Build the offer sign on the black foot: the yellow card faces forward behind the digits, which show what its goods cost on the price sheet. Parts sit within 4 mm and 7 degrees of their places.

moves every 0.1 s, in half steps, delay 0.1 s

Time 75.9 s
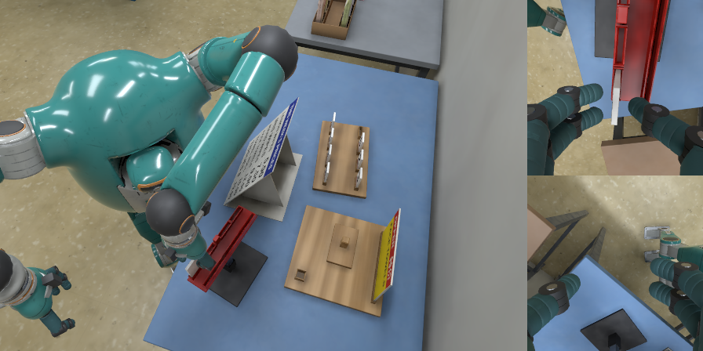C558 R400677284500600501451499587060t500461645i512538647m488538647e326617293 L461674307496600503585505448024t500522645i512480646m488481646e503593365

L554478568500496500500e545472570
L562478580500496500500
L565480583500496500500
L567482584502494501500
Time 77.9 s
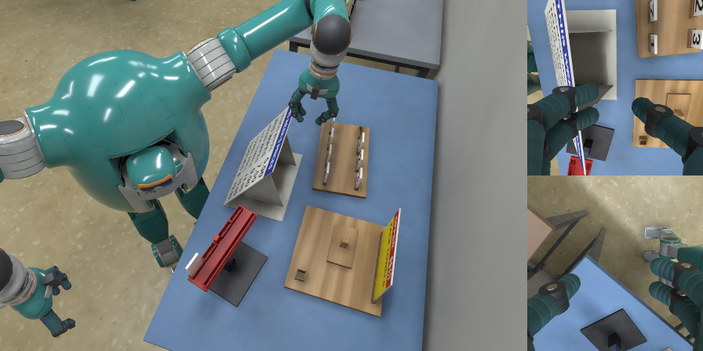C558 R400677284500600501451499587060t500461645i512538647m488538647e326617293 L531660393494600501593506464028t500523645i512478646m488478646e534629462

L564534580503494499500e450518564
L559544576501492498500e446506558
L555560570501492498500e445494551
L550568564501494498500e447480541
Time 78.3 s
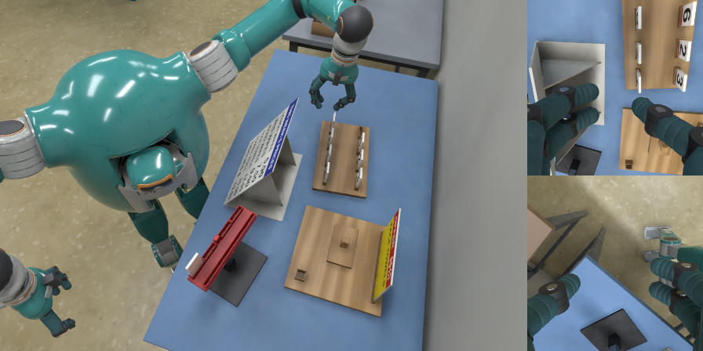C558 R400677284500600501451499587060t500461645i512538647m488538647e326617293 L545667410494600502595506469028t500523645i512478646m488478646e524634475

L543580554501494498500e458480528
L536590545501492498500e470492520
L527598535500492500500e484502513
L520602525500494500500e493504506
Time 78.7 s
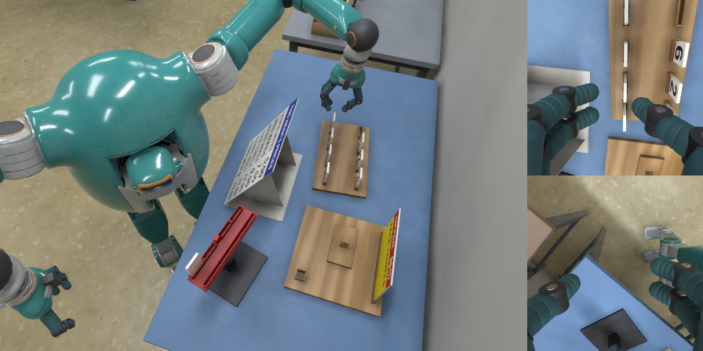C558 R400677284500600501451499587060t500461645i512538647m488538647e326617293 L554684422494600502596506474028t500523645i512478646m488478646e515631482

L513598516e500502500
L506592511501496498500e507502494
L504568506e509502495
L501542503500498500500
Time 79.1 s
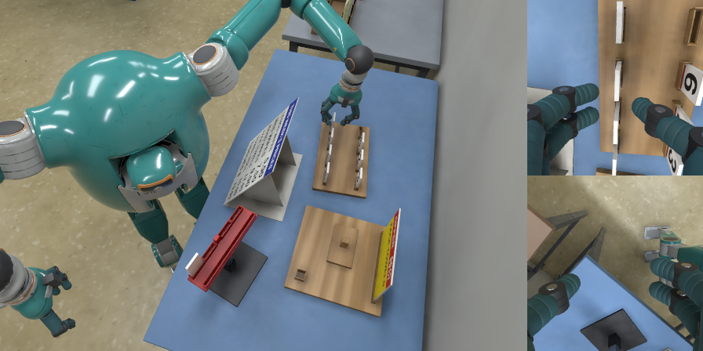C558 R400677284500600501451499587060t500461645i512538647m488538647e326617293 L557706426494600502597507477028t500523645i512478646m488478646e515632482

L500520500
hold
hold
hold
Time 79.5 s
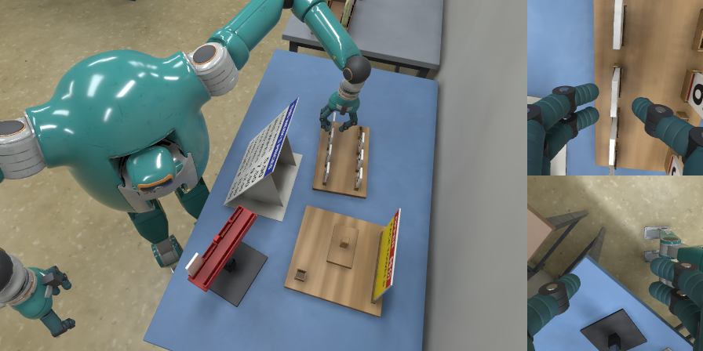C558 R400677284500600501451499587060t500461645i512538647m488538647e326617293 L558711426494600502597507478028t500523645i512478646m488478646e516631481

L500500500
L500502500t500496500i500504500m500504500
L499510497498498499500
L497518497t500496500i500505500m500504500e504490495
L497528497t500496500i500505500m500504500e509482489
L497534497t500496500i500505500m500504500
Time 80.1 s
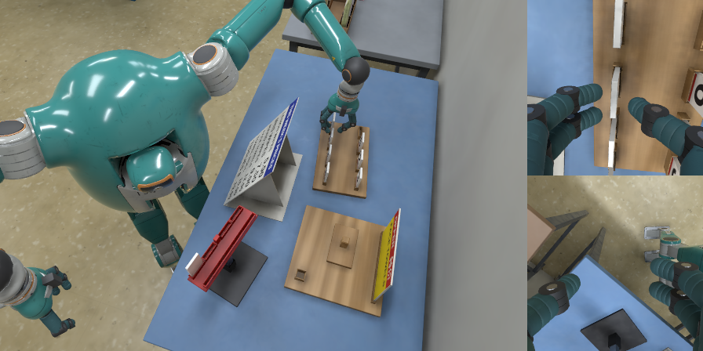C558 R400677284500600501451499587060t500461645i512538647m488538647e326617293 L557713426494600501598506479021t500520645i512482646m488482646e517631481

L499530497t500496500i500505500m500504500
L501522498t500496500i500505500m500505500
Lt500496500i500505500m500505500
L500504500t500496500i500505500m500505500
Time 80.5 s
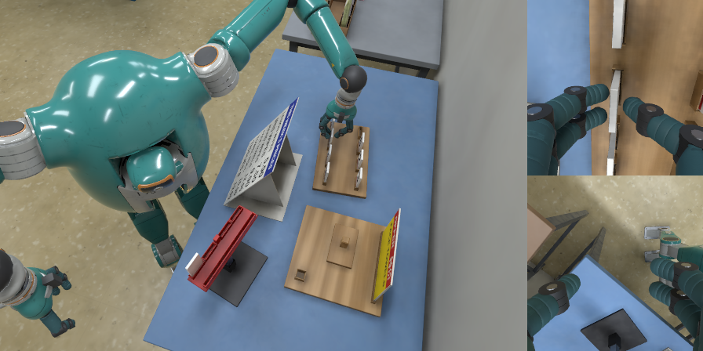C558 R400677284500600501451499587060t500461645i512538647m488538647e326617293 L557720425494600501598506479011t500515645i512487646m488486646e519629478

Lt500496500i500505500m500505500
Lt500496500i500505500m500505500
Lt500501500i500500499m500502500
Lt500489495i500509496m500508496
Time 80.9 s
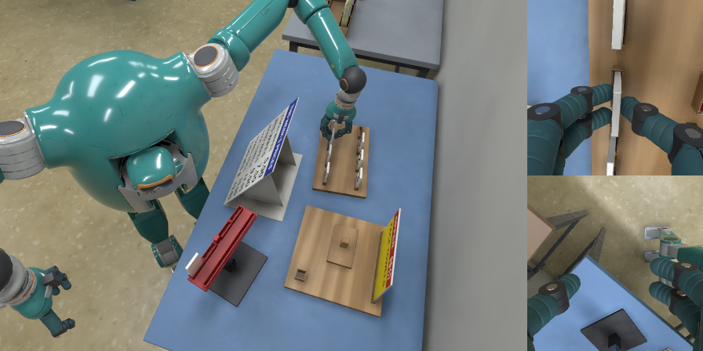C558 R400677284500600501451499587060t500461645i512538647m488538647e326617293 L557720425494600501598506479003t500512646i512491647m488491647e519629478

Lt500477487i500518491m500517491
Lt500469481i500524487m500523487
Lt500471481
hold
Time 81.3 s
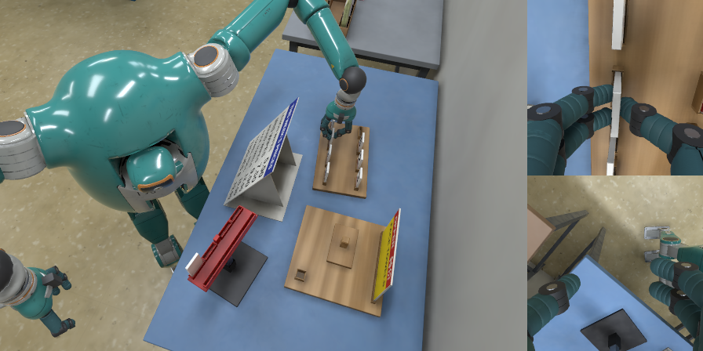C558 R400677284500600501451499587060t500461645i512538647m488538647e326617293 L557720425494600501598506479000t500509645i512493646m488493646e519629478

L500498500t500472482
L500486500i500524487
L500470500
L500450500
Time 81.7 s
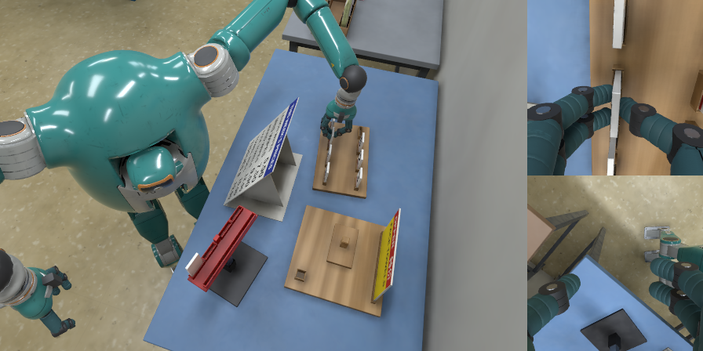C558 R400677284500600501451499587060t500461645i512538647m488538647e326617293 L557718425494600501598506479000t500509644i512493646m488493646e519629479

L501434498501502498500e481504516
L497416497500504500500e481506516
L494400493500504500500e484502513
L490394487500504500500e491498507
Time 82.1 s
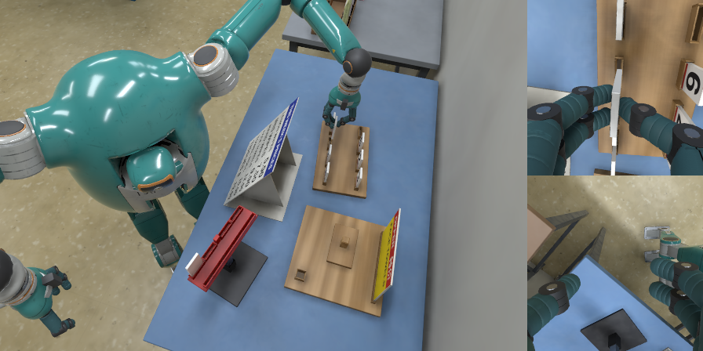C558 R400677284500600501451499587060t500461645i512538647m488538647e326617293 L557702425495600501597505477000t500509644i512493646m488493646e515629482

L488396482500506500500e500498500
L481398477501506503500e507496492
L475400470501506503500e516494487
L470406462500508500500e525494480
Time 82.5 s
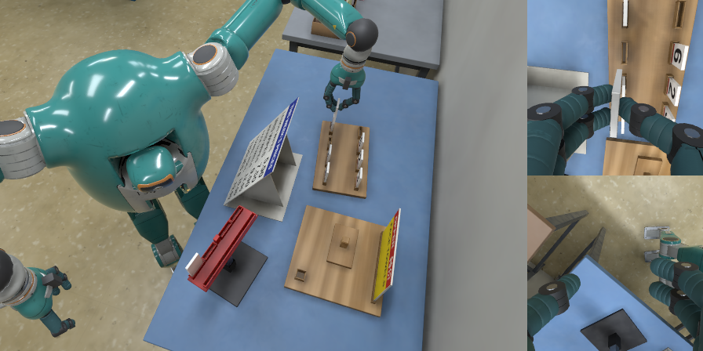C558 R400677284500600501451499587060t500461645i512538647m488538647e326617293 L553680421494600501596506474000t500509644i512493646m488493646e514629482

L464410455500508500500e525482476
L457420448502506501500e531472467
L451428441501506503500e533470462
L447434435499506502500e537472457
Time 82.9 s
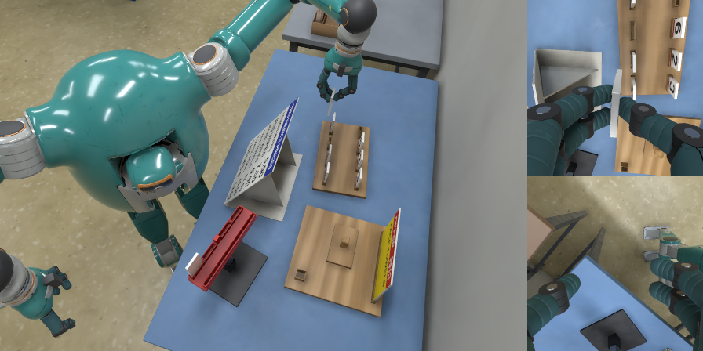C558 R400677284500600501451499587060t500461645i512538647m488538647e326617293 L545661411495600502595505468000t500509644i512493646m488493646e519625477

L443448429499506502500
L436458424500506500500
L433468421500508500500
L432476418499506502500
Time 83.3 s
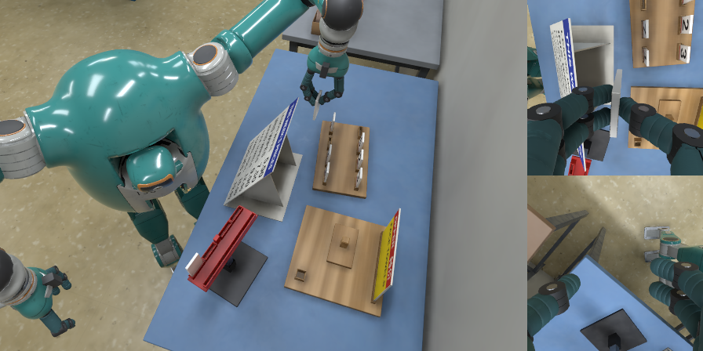C558 R400677284500600501451499587060t500461645i512538647m488538647e326616293 L531650396495600502593505464000t500509644i512493646m488493646e528620466

L432484418499506502500
L431492420499506502500
L431498420499504502500e533484399
L430502417499504502500e525480398
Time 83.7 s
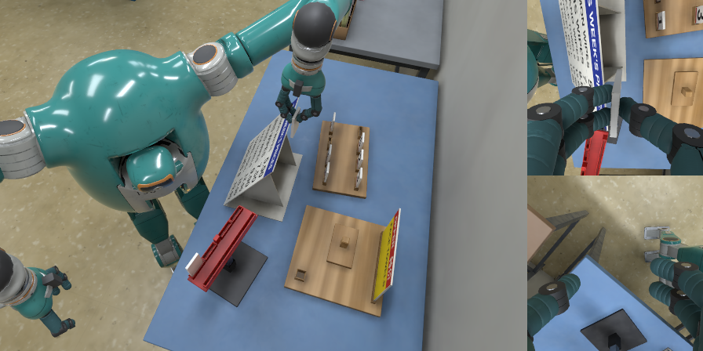C558 R400677284500600501451499587060t500461645i512538647m488538647e326616293 L516647378495600502591506460000t500509644i512493646m488493646e539617446

L430504417500504500500
L430508417500504500500
L432512418499506502500
L432512418497506501500
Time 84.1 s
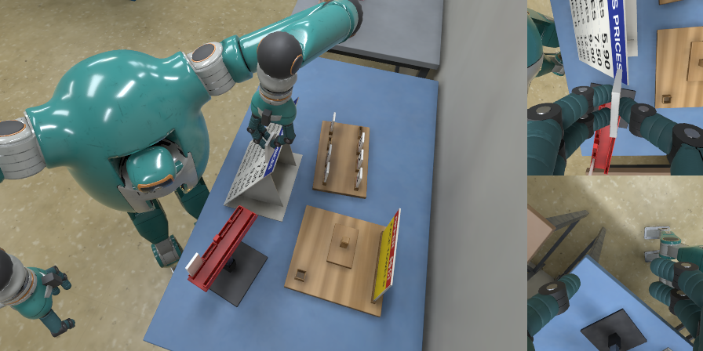C558 R400677284500600501451499587060t500461645i512538647m488538647e326617293 L501648361495600503590506457000t500509644i512493646m488493646e543613422

L431514420497504501500
L431518420500504500500
L431522420500506500500t500473483m500523487e468492398
L433526421497506501500
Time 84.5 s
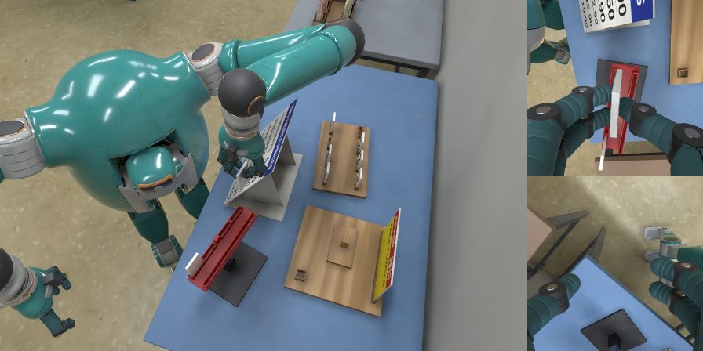C558 R400677284500600501451499587060t500461645i512538647m488538647e326617293 L486652343495600504588506453000t500509644i512493646m488493646e540612397

L434532423497506501500
L437542427499506502500
L442552431500506500500
L452564443500506500500
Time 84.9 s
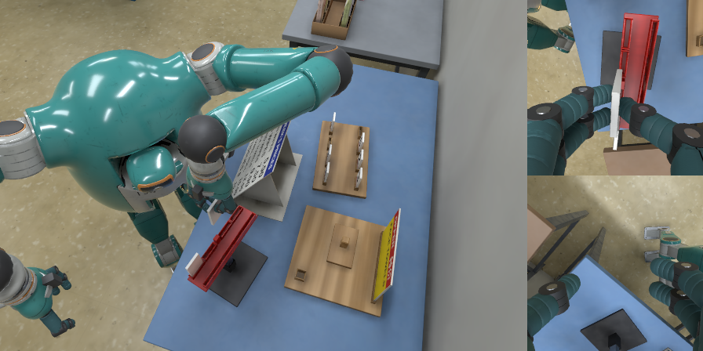C558 R400677284500600501451499587060t500461645i512538647m488538647e326617293 L472660327495600504586506449000t500509644i512493646m488493646e531612377

L464568457497506501500
L479558476497504501500
L490540492
L498520499
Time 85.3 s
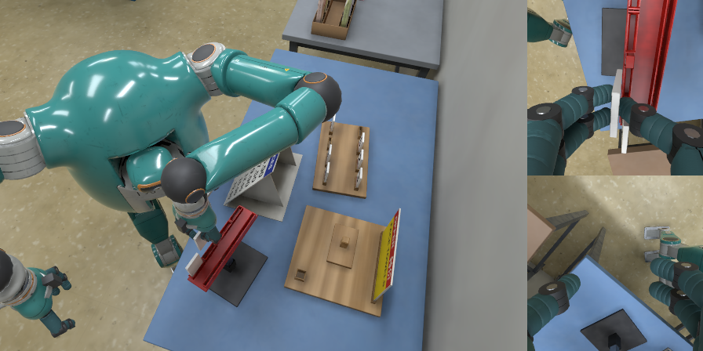C558 R400677284500600501451499587060t500461645i512538647m488538647e326617293 L465672319495600504584506446000t500509644i512493646m488493646e525619366

hold
hold
hold
L506500492502500501500
L513502484504500500500
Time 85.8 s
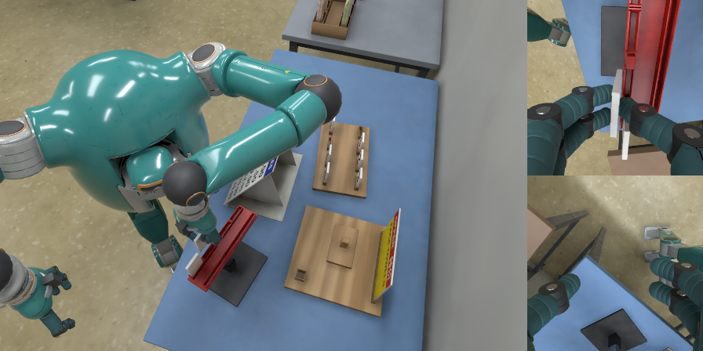C558 R400677284500600501451499587060t500461645i512538647m488538647e326617293 L465674319495600503584506446000t500509644i512493646m488493646e525620365

L512510486
L506516492
L502518496
L500518500
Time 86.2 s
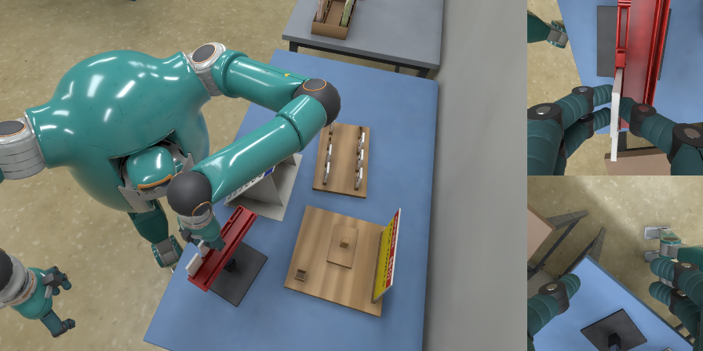C558 R400677284500600501451499587060t500461645i512538647m488538647e326617293 L467676316495600505584507447000t500509644i512493646m488493646e525622364

L499518502
L500516500
L500510500
hold
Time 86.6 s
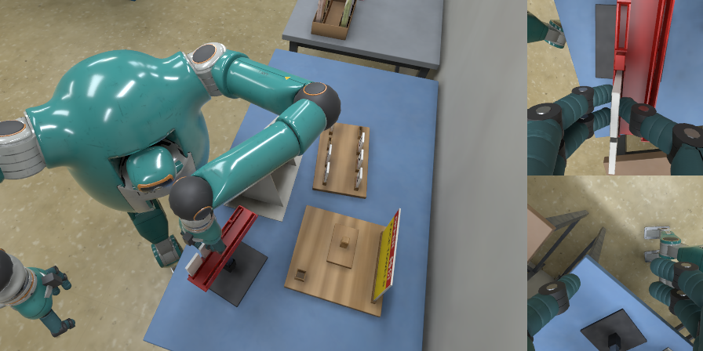C558 R400677284500600501451499587060t500461645i512538647m488538647e326617293 L467680316495600505584507447000t500509644i512493646m488493646e525623364

hold
L500498500t500477487i500521489m500520489
Lt500490495i500509496m500509496
L500496500t500501500i500499500m500499500
L500496500t500502500i500498500m500498500
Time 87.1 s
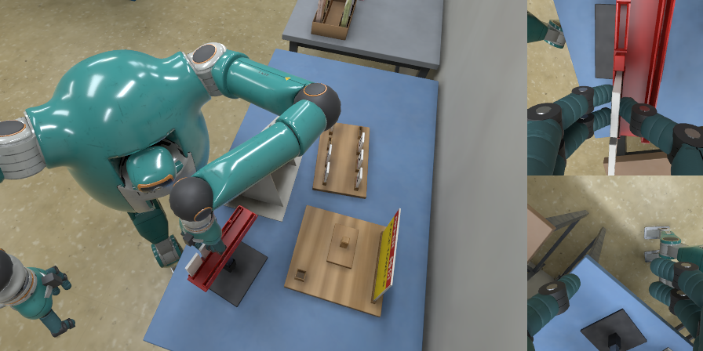C558 R400677284500600501451499587060t500461645i512538647m488538647e326617293 L467680316495600505584507447001t500510645i512492646m488492646e526624364

L500486500t500502500i500497500m500497500
L500474500t500503500i500497500m500497500
L502456501t500511500i500489500m500489500
L506442502502498501500i500489500m500489500
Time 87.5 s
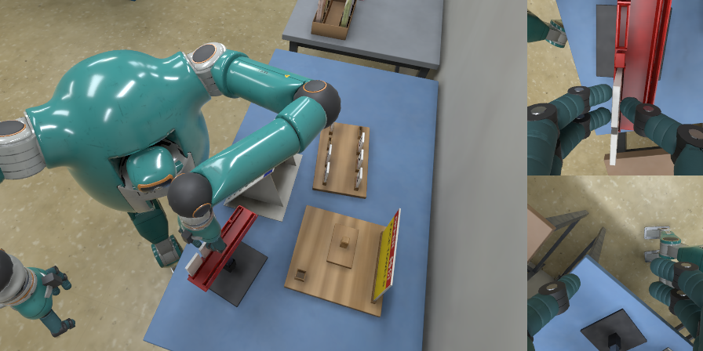C558 R400677284500600501451499587060t500461645i512538647m488538647e326617293 L467677316495600505584507446006t500513645i512489646m488489646e525622364

L517428507500494500500
L533424516500492500500
L555438529500492500500i500498500
L575460539500492500500
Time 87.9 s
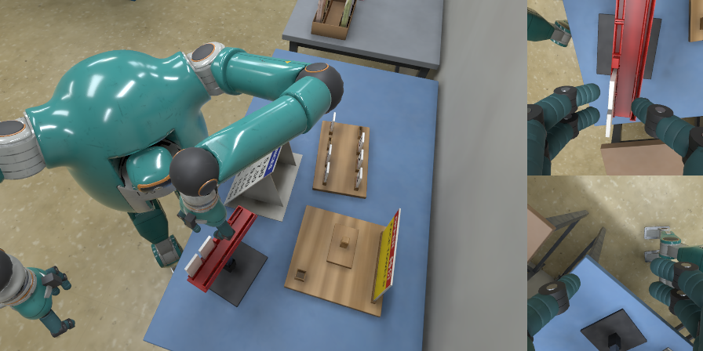C558 R400677284500600501451499587060t500461645i512538647m488538647e326617293 L470663318495600505586507450027t500523645i512479646m488479646e526615368

L588484545500492500500t500500501
L593502547500492500500e549506581
L594516550501494498500e546512584
L592524549501494498500e540518581
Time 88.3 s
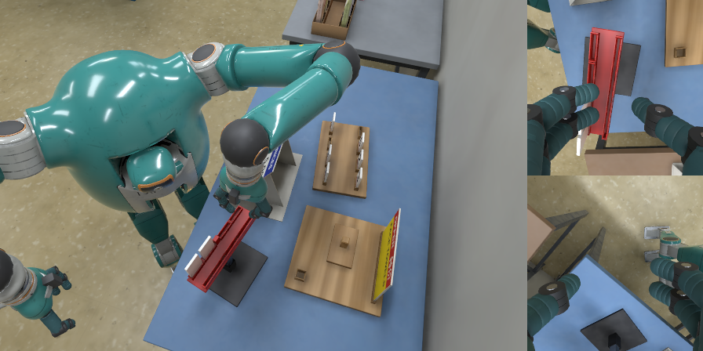C558 R400677284500600501451499587060t500461645i512538647m488538647e326617293 L491658328494600504589507455028t500523646i512478646m488479646e536615384

L591530548500494500500e534522581
L591536546500494500500e529524581
L589536547500494500500e523520581
L585538550501494498500
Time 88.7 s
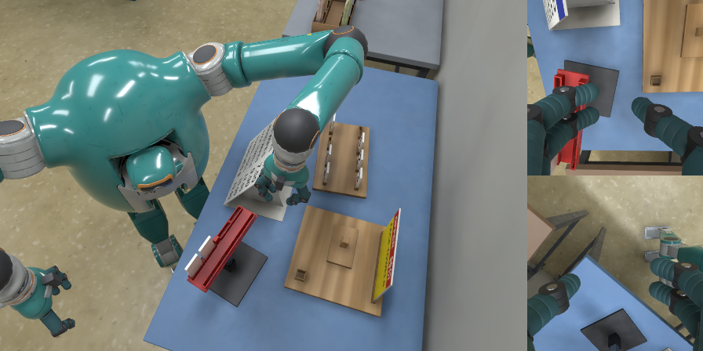C558 R400677284500600501451499587060t500461645i512538647m488538647e326617293 L511665339494600503591507459028t500523646i512478646m488478646e544619402

L585538552501494498500
L586538555500494500500
L582540558500494500500
L580540559501494498500
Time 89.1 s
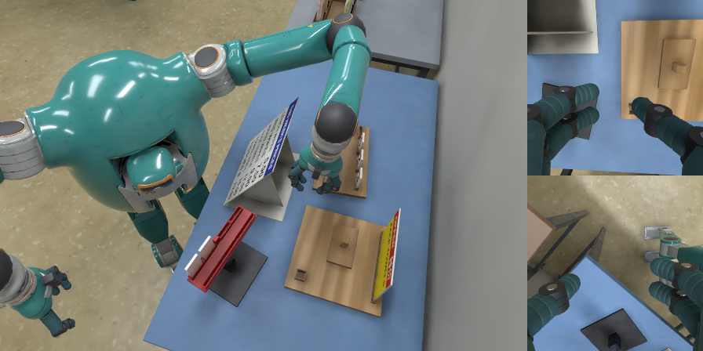C558 R400677284500600501451499587060t500461645i512538647m488538647e326617293 L529673350494600503593507464028t500523646i512478646m488478646e547623419

L576540562501494498500
L574542563498494499500
L572544566498494499500
L569544569500494500500
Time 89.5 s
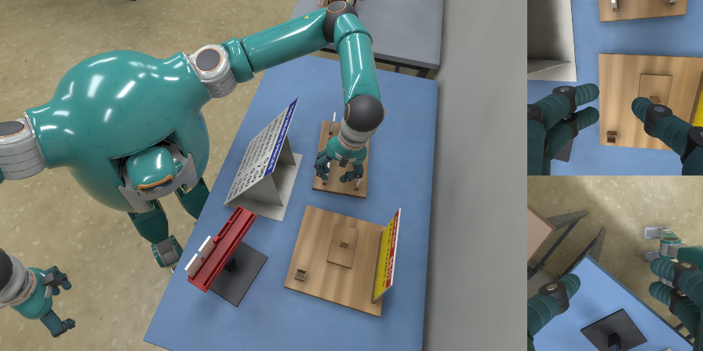C558 R400677284500600501451499587060t500461645i512538647m488538647e326617293 L546683363494600502594507468028t500523646i512478646m488478646e545625435

L565544572501494498500
L562544575501494498500
L559546576500494500500
L557546577500494500500
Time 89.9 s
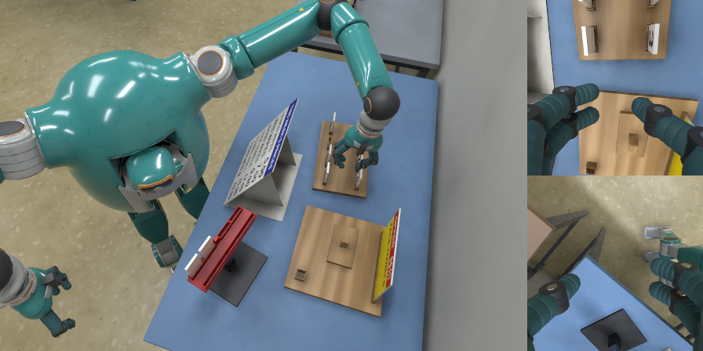C558 R400677284500600501451499587060t500461645i512538647m488538647e326617293 L560692379494600502596506472028t500523646i512478646m488478646e541625447

L554548578500494500500
L553550576500494500500
L553552571501494498500
L546550562501496498500
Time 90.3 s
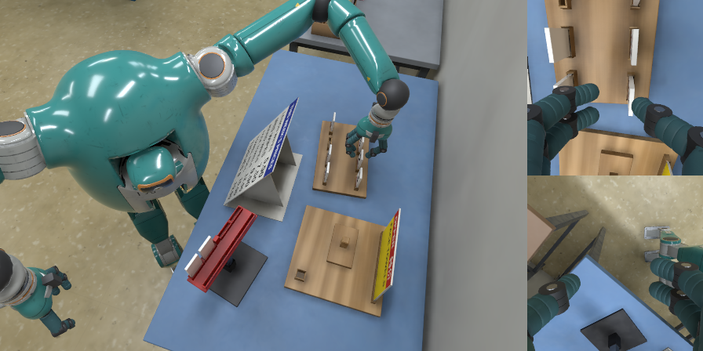C558 R400677284500600501451499587060t500461645i512538647m488538647e326617293 L572703395493600502597507476028t500523646i512478646m488478646e537624454

L529542544500496500500
L514530523
L505516509
hold
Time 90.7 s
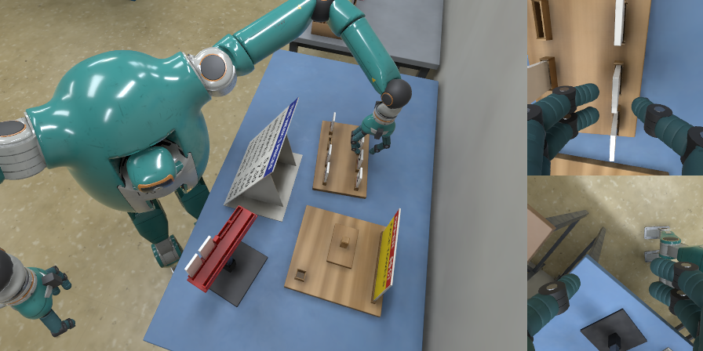C558 R400677284500600501451499587060t500461645i512538647m488538647e326617293 L578711403493600501597507478028t500523646i512478646m488478646e537624455

L500500500
hold
L500502500t500495500i500504500m500504500
L498508499499500497500t500494500i500505500
L498518499t500494500m500504500
L498528499t500494500i500505500m500504500
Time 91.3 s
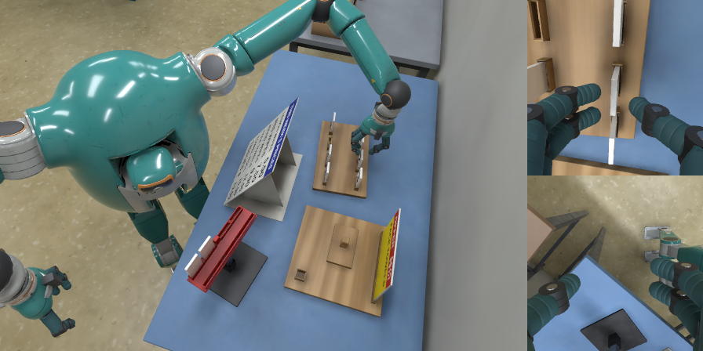C558 R400677284500600501451499587060t500461645i512538647m488538647e326617293 L578712403494600501597506478022t500520646i512481646m488481646e537624455

L499536497500498500500t500494500i500505500m500504500
L499530497t500494500i500505500m500504500
L498522499t500494500i500505500m500504500
L500512500t500494500i500505500m500504500
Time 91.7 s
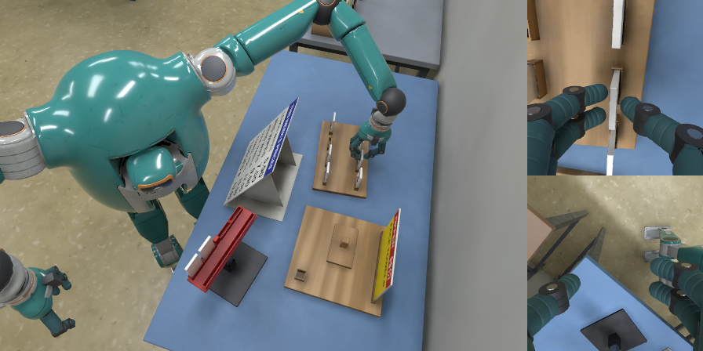C558 R400677284500600501451499587060t500461645i512538647m488538647e326617293 L578718403494600501598506479011t500513646i512486647m488485646e538626454

Lt500494500i500505500m500505500
Lt500500499i500500499m500505500
Lt500493497i500505498m500504499
Lt500481490i500514494m500512494
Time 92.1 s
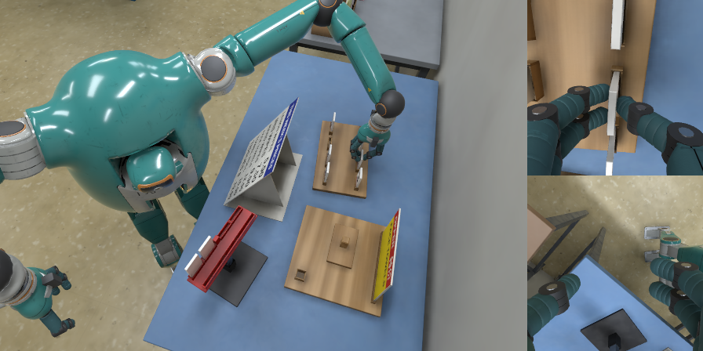C558 R400677284500600501451499587060t500461645i512538647m488538647e326617293 L578720403495600501598505479003t500509646i512489647m488489647e539626453

Lt500471482i500522489m500520489
Lt500470479i500525487m500523487
Lt500471480
L500498500
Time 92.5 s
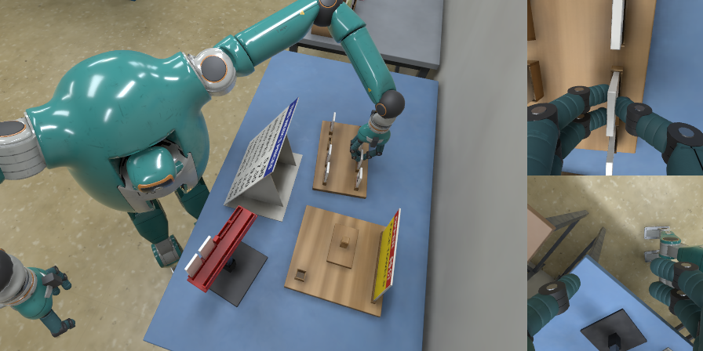C558 R400677284500600501451499587060t500461645i512538647m488538647e326617293 L578720403495600501598506479000t500506645i512490646m488490646e539626453

L500486500m500523488
L500468500
L498446499500502500500
L497428497500504500500
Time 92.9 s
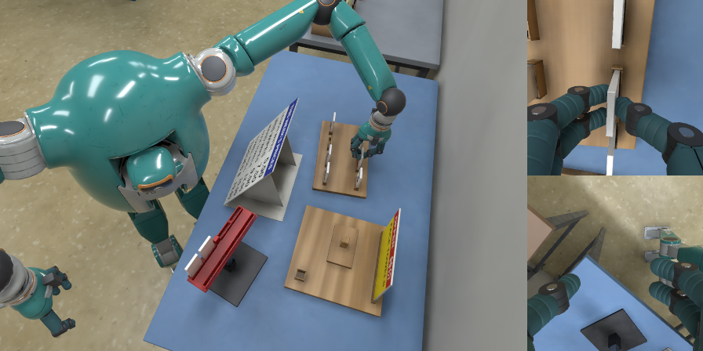C558 R400677284500600501451499587060t500461645i512538647m488538647e326617293 L578718403495600501598506479000t500506645i512490646m488490646e538625454

L496410494500504500500
L492396488500506500500
L486392481500506500500e490494513
L479394472502506501500
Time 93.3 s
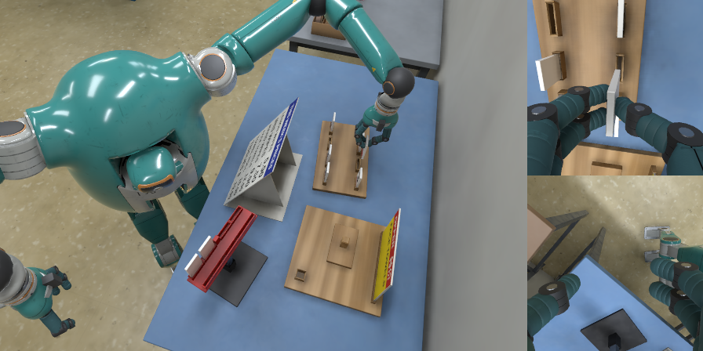C558 R400677284500600501451499587060t500461645i512538647m488538647e326617293 L577698402495600501597505476000t500506645i512490646m488490646e534621458

L471400460500506500500
L461412452501508503500
L452422439499508502500
L443438429500506500500
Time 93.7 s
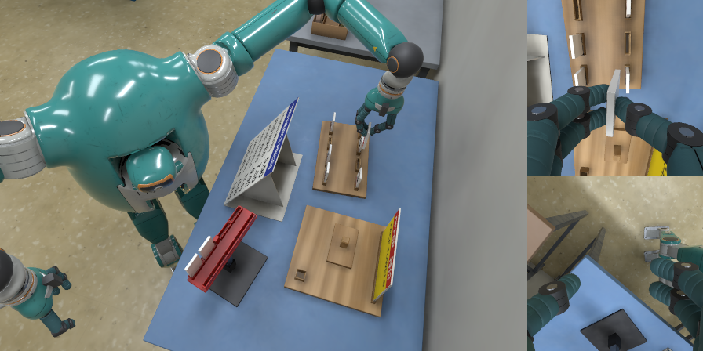C558 R400677284500600501451499587060t500461645i512538647m488538647e326617293 L570676394495600501596505471000t500506645i512490646m488490646e535621457

L436450424500506500500
L431460422501506503500
L426466422501506503500
L422470427500506500500
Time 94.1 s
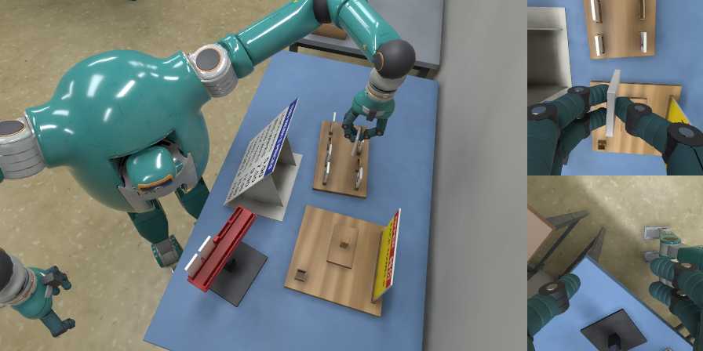C558 R400677284500600501451499587060t500461645i512538647m488538647e326617293 L557665378495600502594505467000t500506645i512490646m488490646e540622448

L416470431500506500500
L412470436499506502500t500472482i500525487m500524487e517490433
L410470439499506502500e510486433
L407472442e507486429
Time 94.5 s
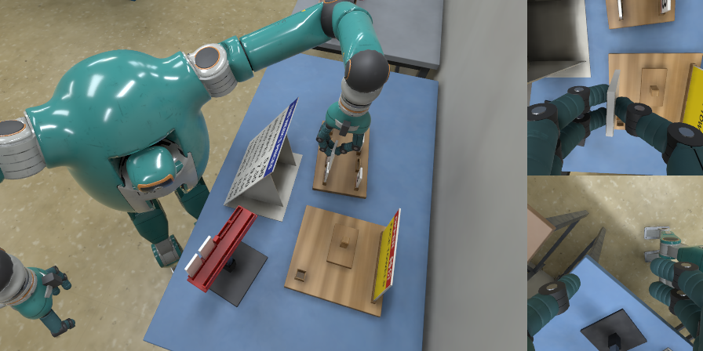C558 R400677284500600501451499587060t500461645i512538647m488538647e326617293 L539658363495600502593505463000t500506645i512490646m488490646e544621434

L405476446499504502500e503486424
L404474450499506502500
L402474453499506502500
L400478455500506500500
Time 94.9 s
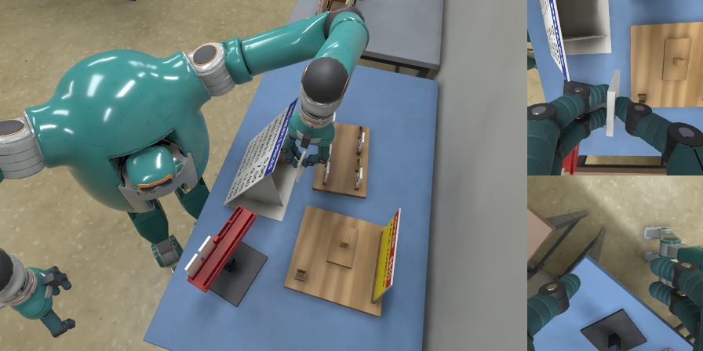C558 R400677284500600501451499587060t500461645i512538647m488538647e326616293 L518652352495600502591506459000t500506645i512490646m488490646e545618417

L400484455500506500500
L400490455499508502500
L399506456499508502500
L401522457499508502500e468488420
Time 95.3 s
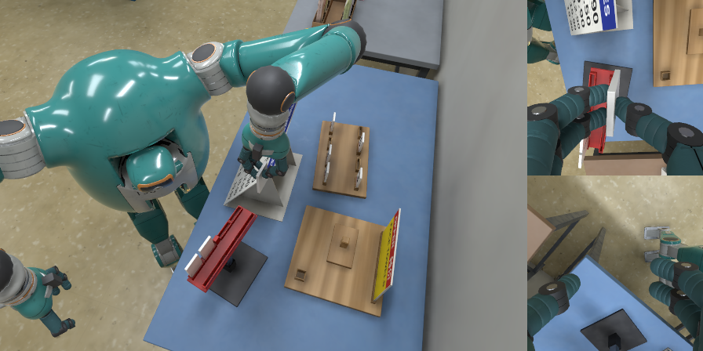C558 R400677284500600501451499587060t500461645i512538647m488538647e326616293 L496648342495600503589506455000t500506645i512490646m488490646e541614398

L414548462499508502500
L429570469499508502500
L453588478499508502500
L472590489500506500500
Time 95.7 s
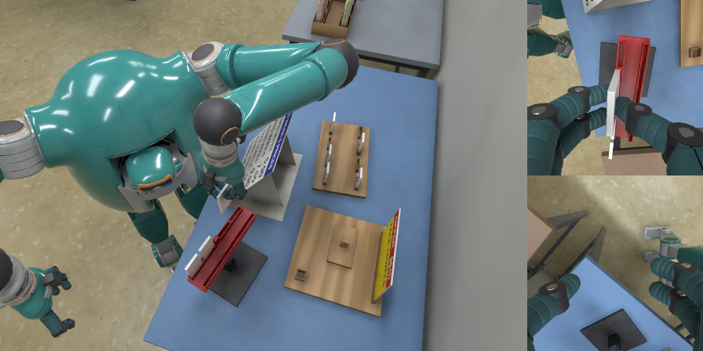C558 R400677284500600501451499587060t500461645i512538647m488538647e326617293 L477658334495600503586506449000t500506645i512490646m488490646e535615382

L486572497500504500500
L494546498
L500522500499502502500
hold
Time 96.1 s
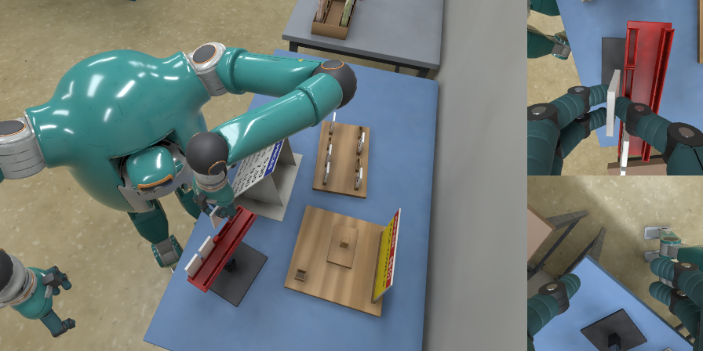C558 R400677284500600501451499587060t500461645i512538647m488538647e326617293 L473672333495600504584506446000t500506645i512490646m488490646e535621377

hold
hold
L506500490502498501500
L515500480506498500500
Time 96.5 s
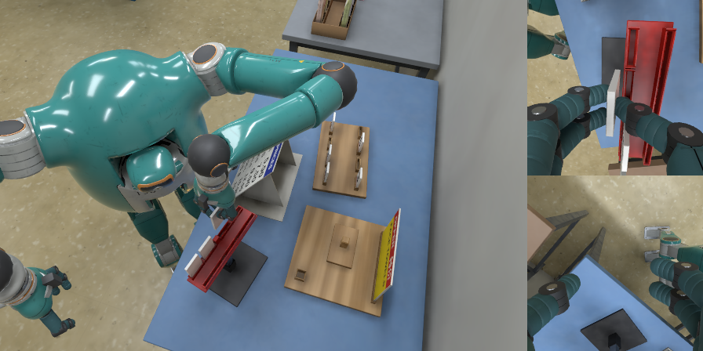C558 R400677284500600501451499587060t500461645i512538647m488538647e326617293 L473674333495600503584506446000t500506645i512490646m488490646e535622377

L514506482506500500500
L509512489504500500500
L505518493
L501520498
